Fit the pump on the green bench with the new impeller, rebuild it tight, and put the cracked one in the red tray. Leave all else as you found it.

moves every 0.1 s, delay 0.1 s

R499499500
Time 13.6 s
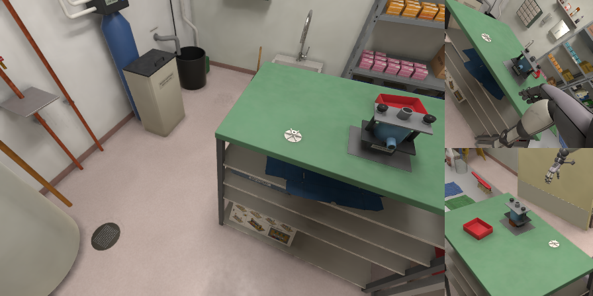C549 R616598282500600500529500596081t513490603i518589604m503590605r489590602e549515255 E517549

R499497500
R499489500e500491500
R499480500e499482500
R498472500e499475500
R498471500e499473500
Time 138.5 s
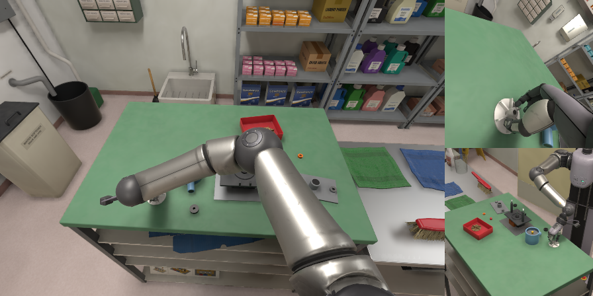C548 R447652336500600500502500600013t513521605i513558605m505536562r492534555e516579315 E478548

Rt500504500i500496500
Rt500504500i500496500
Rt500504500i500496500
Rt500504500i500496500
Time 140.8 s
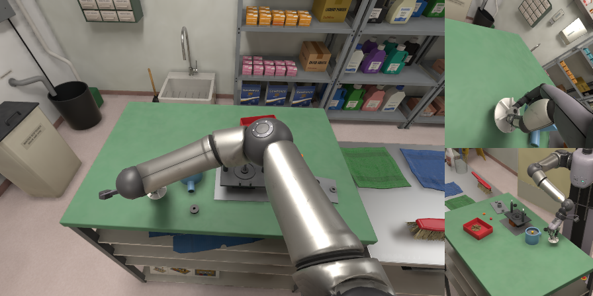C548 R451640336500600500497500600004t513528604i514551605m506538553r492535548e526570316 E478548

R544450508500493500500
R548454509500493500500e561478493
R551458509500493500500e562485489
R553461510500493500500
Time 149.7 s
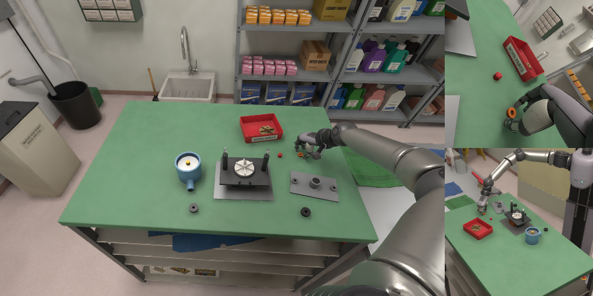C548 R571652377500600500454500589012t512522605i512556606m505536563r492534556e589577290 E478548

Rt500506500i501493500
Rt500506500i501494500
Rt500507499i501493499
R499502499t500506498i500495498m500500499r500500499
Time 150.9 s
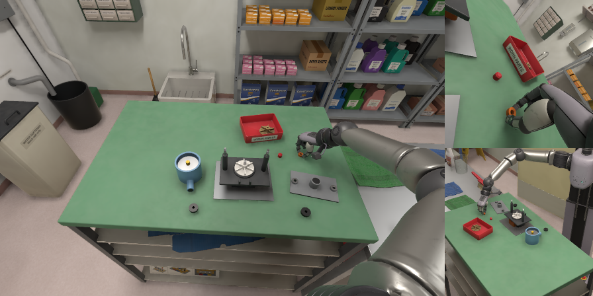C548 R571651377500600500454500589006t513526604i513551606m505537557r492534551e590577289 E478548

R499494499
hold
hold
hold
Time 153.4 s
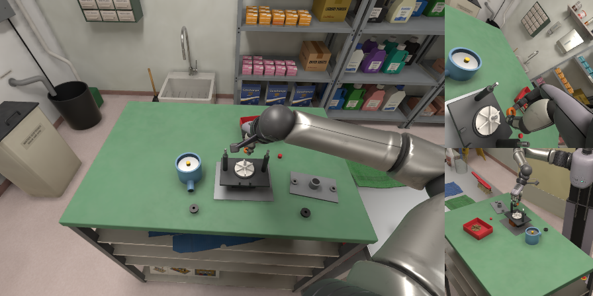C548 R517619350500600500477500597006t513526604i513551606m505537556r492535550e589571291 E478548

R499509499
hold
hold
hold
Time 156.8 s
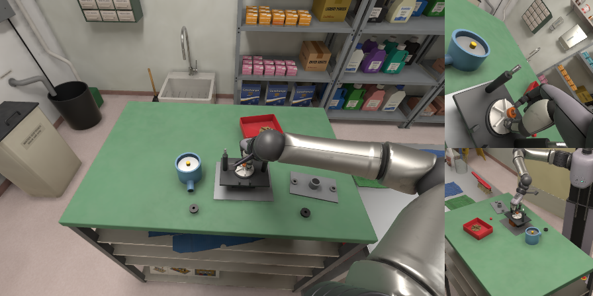C548 R517632350500600500478500598015t513520605i512559606m505536561r492534555e588573292 E478548

R499476499500498500500
R499465499500495500500
R500455500500490500500
R503445502500487500500
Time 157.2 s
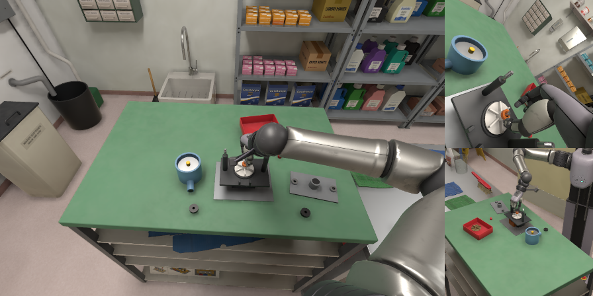C548 R517624350500600500475500597015t513520605i512559606m505536562r492534555e589571290 E478548

R509445507500485500500
R518452513500485500500
R529470521500485500500
R539492528500484500500
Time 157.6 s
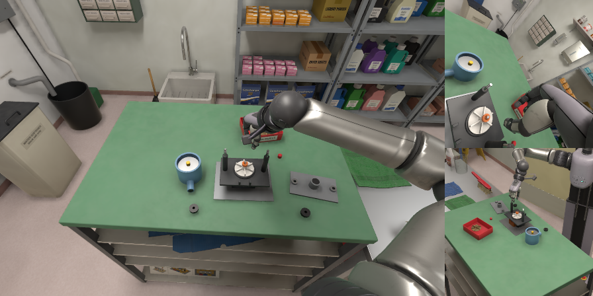C548 R521607353500600500459500591015t513520605i512559606m505536562r492534555e591570287 E478548

R543512532500483500500
R544527532500483500500
R541537530501483500500
R538543527501483499500
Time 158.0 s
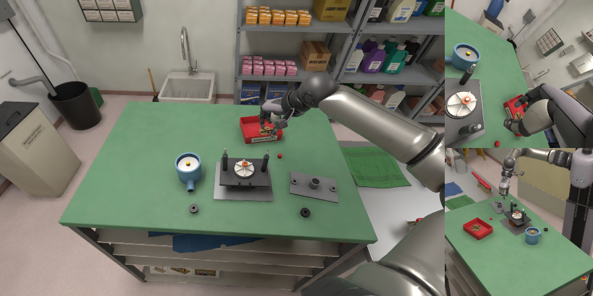C548 R535611364499600499442500581015t513520605i512559606m505536562r492534555e593572285 E478548

R534548525501483499500
R531551522501483499500
R526554519501483499500e486508520
R520555515501483500500
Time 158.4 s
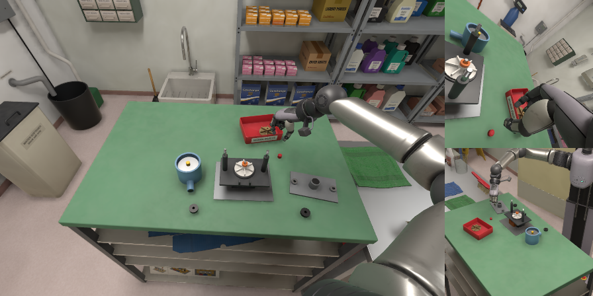C548 R547627372500600500427500568015t513520605i512559606m505536562r492534555e589573290 E478548

R514550510501485500500
R507540506501489500500
R503526502501493499500
hold
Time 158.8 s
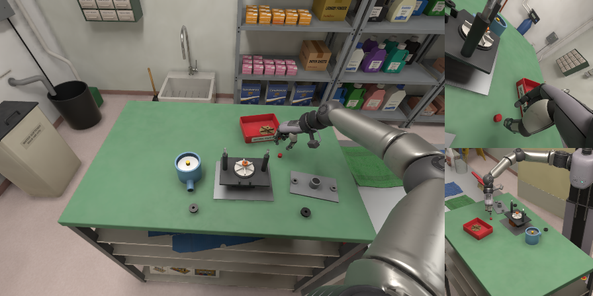C548 R552643376499600500417500556015t513520605i512559606m505536562r492534555e584576296 E478548

hold
R499500499500499500500
hold
hold
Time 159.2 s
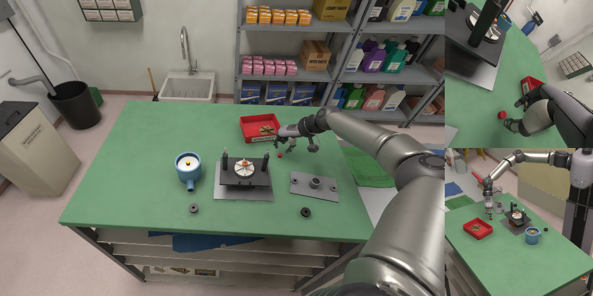C548 R552645376500600500416500554015t513520605i512559606m505536562r492534555e583577297 E478548

hold
hold
hold
R500498498
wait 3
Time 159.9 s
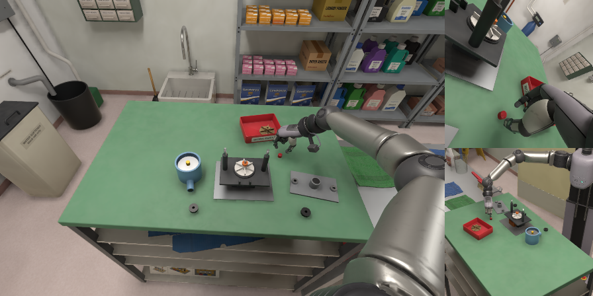C548 R552645376500600500415500553015t513520605i512559606m505536562r492534555e584577296 E478548

hold
R499504499
R499509499
R499514498
R498515498
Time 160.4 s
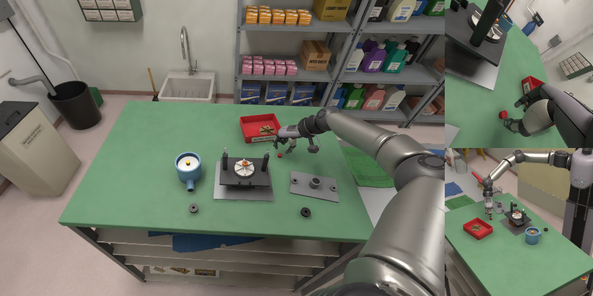C548 R552647376500600500415500553015t513520605i512559606m505536562r492534555e583577297 E478548

R499514499
R499512499
R499508499
hold
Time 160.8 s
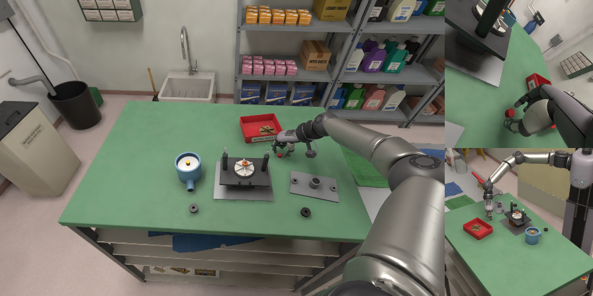C548 R552652375500600500415500553015t513520605i512559606m505536562r492534555e582579298 E478548

hold
hold
Rt500505500i500494500
R499499500i501493500
Rt500505500i501493500
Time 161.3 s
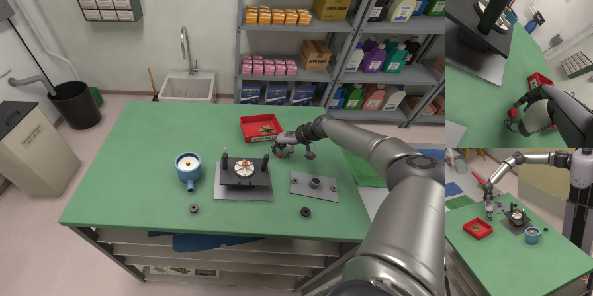C548 R552652375500600500415500553012t513522605i512556606m506536562r492534555e582579298 E478548

Rt500505500i501493500
R500499500t500505500i501493500
Rt500503500i501493500
Rt500504499i500494498
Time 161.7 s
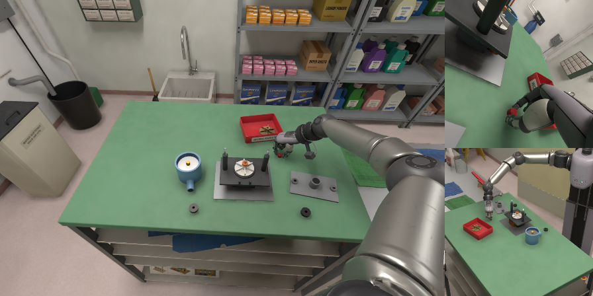C548 R552652376500600500415500553005t513526605i513550607m505536562r492534555e582579298 E478548

Rt501508497i501491496m500500498r500500498
Rt501509497i501493496m500500497
Rt501512497i502491497r500500497
Rt501510498m500500497
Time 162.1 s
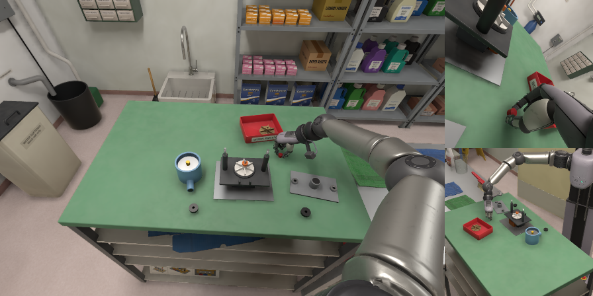C548 R552652376500600500415500553004t513526604i513549605m506536560r492534553e582579298 E478548

Ri501490498r500500498
hold
Rm500500497r500500498
hold
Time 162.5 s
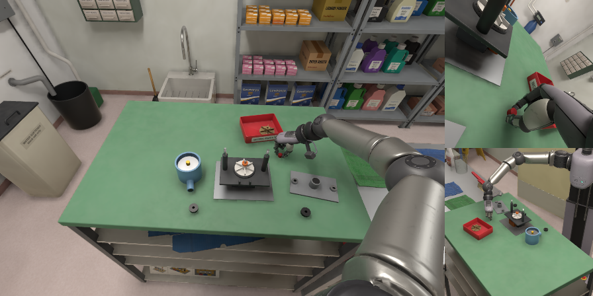C548 R552652376500600500415500553003t513527605i513549606m506536557r492534551e582579298 E478548

R499494499500501500500
R499484499500503500500m500501498r500501499
R497469498500507500500
R494453495500511500500
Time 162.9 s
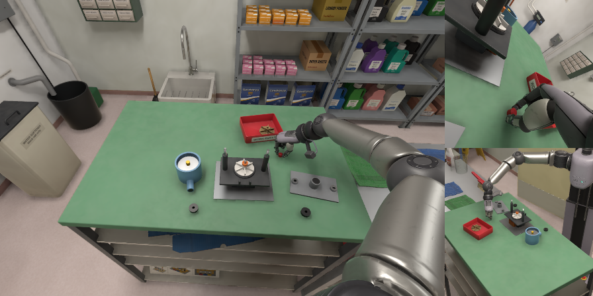C548 R552650376500600500416500555004t513527605i513549606m506537554r492534549e583577296 E478548

R489441491500515500500r500501499
R484436487500517500500
R477436483500518500500
R472439479500518500500
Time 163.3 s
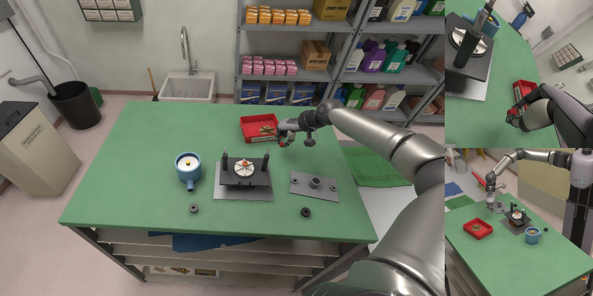C548 R548631373500600500427500568004t513527605i513549606m506538554r492535548e590572289 E478548

R466444475500518500500
R462449472500518500500
R457456468500518500500
R452464465500518500500
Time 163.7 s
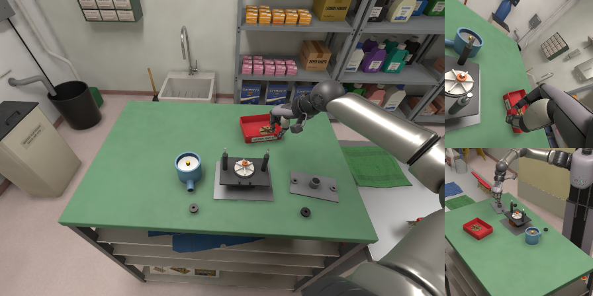C548 R537612365500600501442500582004t513527605i513549606m506538554r492536548e593571285 E478548

R451478464500518500500e495493508
R453495466500517501500
R462517473499516501500
R475537482499515501500
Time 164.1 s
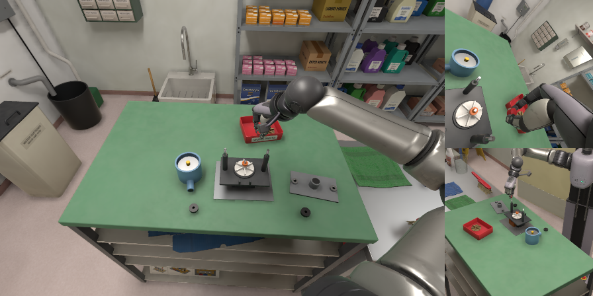C548 R521606353501600501460499592004t513527605i513549606m506538554r492536548e591569288 E478548

R487545491499514501500
R495541496500511501500
R498528498500508500500
R499515498
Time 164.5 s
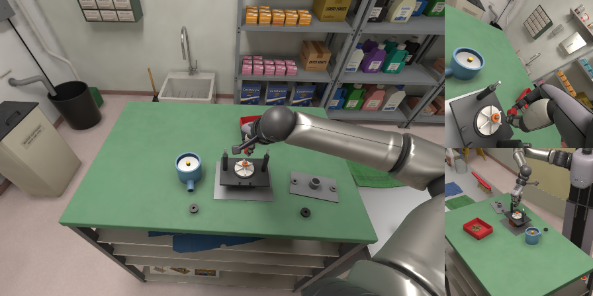C548 R517621350500600500476500597004t513527605i513549606m506538554r492536548e589570290 E478548

R499506499
hold
hold
hold
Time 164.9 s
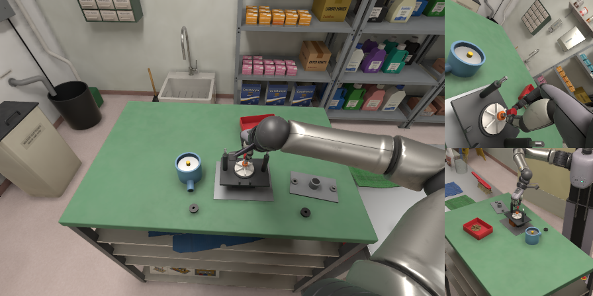C548 R517622350500600500477500597004t513527605i513549606m506538554r492536548e588570291 E478548

R499504500
R499508501
R499512501
R499512501
R499512500
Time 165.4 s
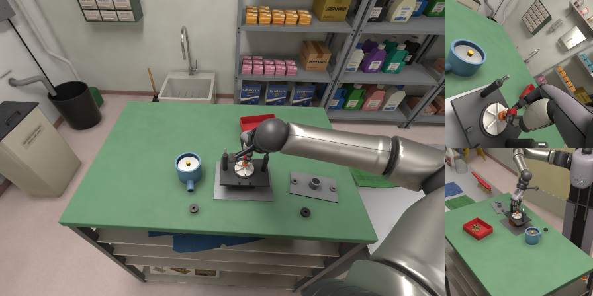C548 R517625350500600500477500597004t513527605i513549606m506538554r492536548e588571292 E478548

R499511499
hold
R499504499
R499501500
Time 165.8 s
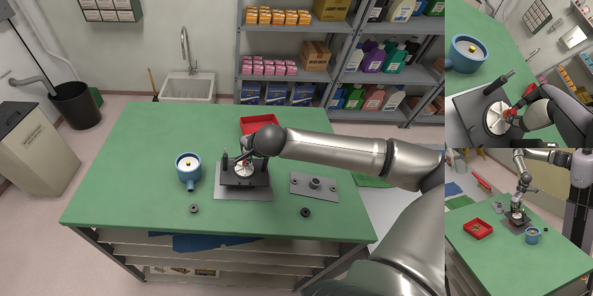C548 R517629350500600500477500597004t513526605i513548606m506538554r492536548e588571292 E478548

hold
hold
Rt501519494i503482493m500500501
R499502500t504529487i506472485
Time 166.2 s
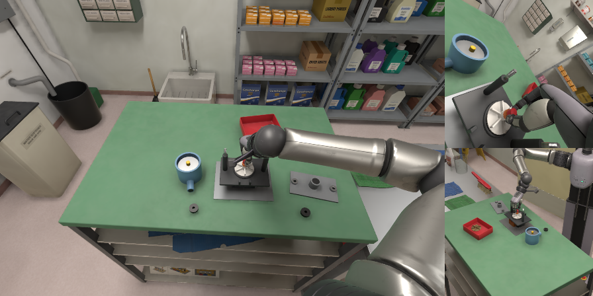C548 R517629350500600500477500597004t513526605i513548606m506538554r492536548e588571292 E478548

R500504500t505536481i508466479
R500508500m500500499r500500499
R500511500
R500514501r500501499
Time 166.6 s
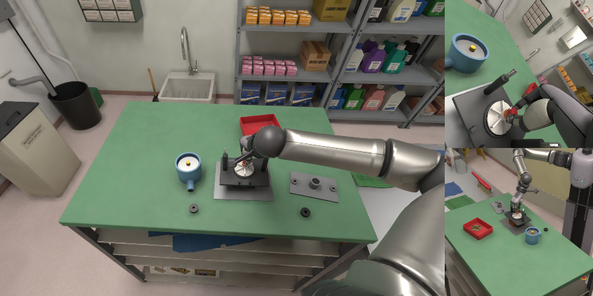C548 R517629351500600501477499597002t512528605i513547606m506538554r492536548e588571293 E478548

R500516501m500500499
R500518501
hold
R501517501
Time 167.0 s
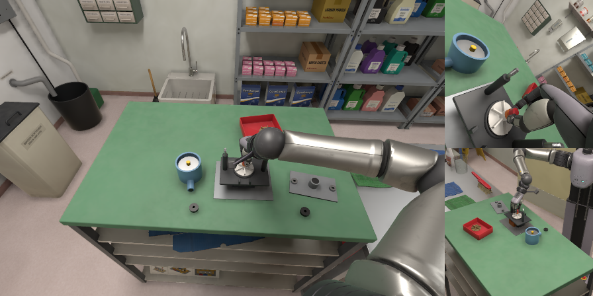C548 R516630352500600502477498597002t511527604i513547606m506538553r492536547e587571294 E478548

hold
hold
hold
hold
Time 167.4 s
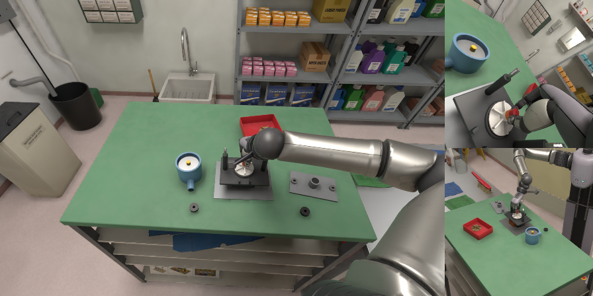C548 R516630352500600502477498597002t509527604i514546606m506538553r492536547e587571294 E478548

hold
hold
hold
hold
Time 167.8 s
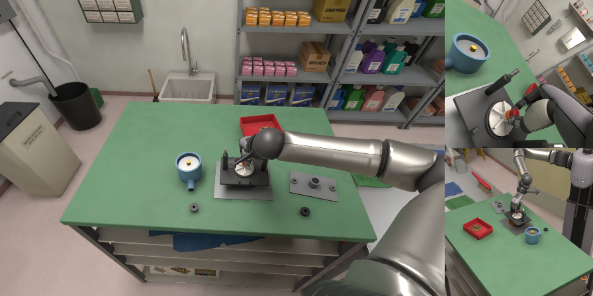C548 R516630352500600502477498597002t508527604i514546605m506538553r492536547e587571294 E478548

hold
hold
hold
hold
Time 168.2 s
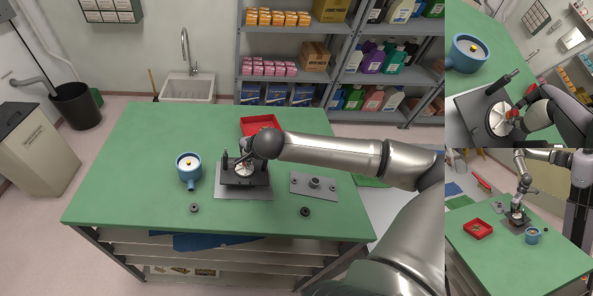C548 R516630352500600502477498597002t507527604i514546605m506538553r492536547e587571294 E478548

hold
R502505501
R502496500
R502494500
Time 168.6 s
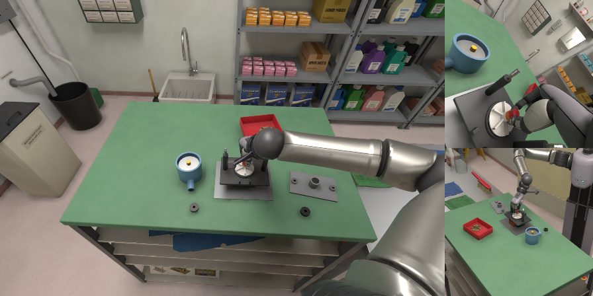C548 R516630352500600501477499597002t507528604i514546605m506538553r492536547e588571294 E478548

hold
R501496499
hold
hold
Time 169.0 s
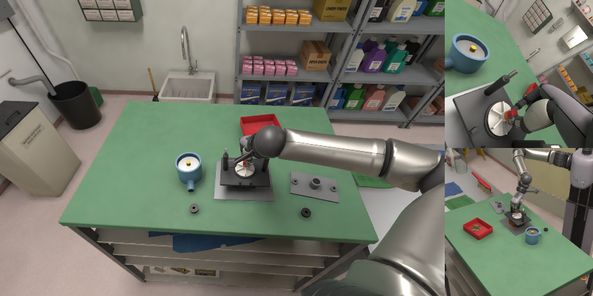C548 R517629350500600500477500597002t507527604i514546605m506538553r492536547e588571292 E478548

Rt504519494i503482492
Rt501500500i500499500
Rt500499500i499501500
Rt500498500i499502500
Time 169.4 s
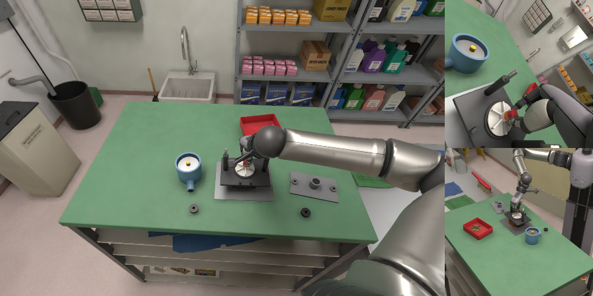C548 R517629350500600500477500597006t507525605i514548606m506538553r492536547e588571292 E478548

Rt500497499i500503499
Rt502494499i500508499m500500502r500499502
Rt504487500i500518499m500500503r500498505
Rt504482500i499523499m500499503r500498506
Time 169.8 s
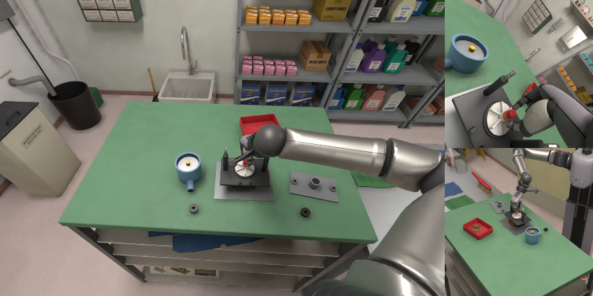C548 R517629350500600500477500597017t509518604i513557605m506538555r492535549e588571292 E478548

Rt503478500i499525500m500499506r500499505
Rt502477499i500521500m500499506r500499503
Ri500516499r500500502
hold
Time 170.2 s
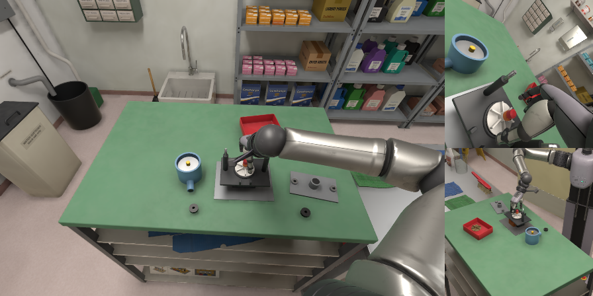C548 R517629350500600500477500597057t512492604i513586605m506536561r492534554e588571292 E478548

Rm500500501r500500501
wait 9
R499495499
R499486500
R499473500500501500500
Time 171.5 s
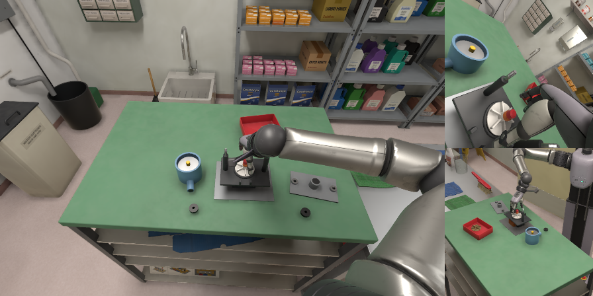C548 R517627350500600500477500597060t512489603i513587604m506536562r492534555e588571292 E478548

R499460500500504500500
R495452500500507500500
R488448500500509500500e490485509
R473455503500510500500
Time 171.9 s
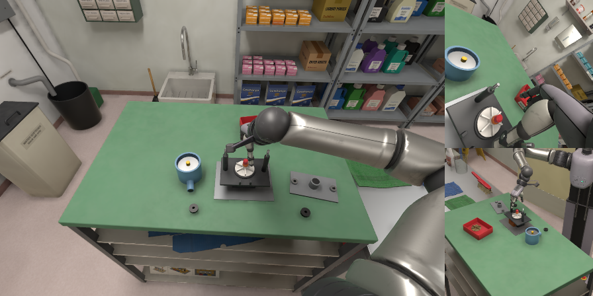C548 R515613351500600500484500599060t512489603i513587604m506536562r492534555e587567292 E478548

R455470505500511500500
R441487508500512500500
R433503509500512500500
R432514509500512500500e433487536
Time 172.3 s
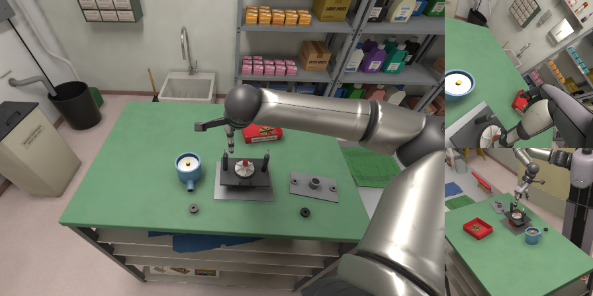C548 R499606353500600500497500600060t512489603i513587604m506536562r492534555e571558304 E478548

R434524508500512500500e430497532
R439531507501512500500e432505526
R445538506501512500500e436511520
R457539504501510500500e447515514
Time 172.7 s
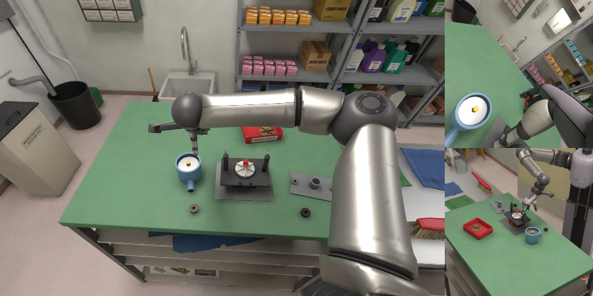C548 R478616356501600500512500599060t512489603i513587604m506536562r492534555e548558313 E478548

R472536502501508500500e463517509
R486526501501505500500e478513505
hold
R498504499
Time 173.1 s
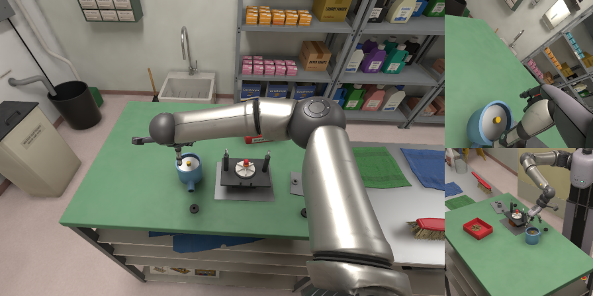C548 R471626357501600500519500598060t512489603i513587604m506536562r492534555e538563316 E478548

hold
hold
hold
R500499499
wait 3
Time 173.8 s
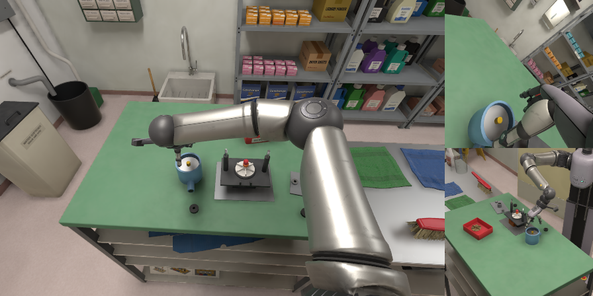C548 R471626357501600500519500598060t512489603i513587604m506536562r492534555e538563316 E478548

hold
Rt500499500i500504499m499501502
Rt500493497i502510496m499504513r499500507
Rt499486492i503515492m498527531r498512530
Rt498484489i504517488m498555531r497548540
Rt500487489m499566514r498573524
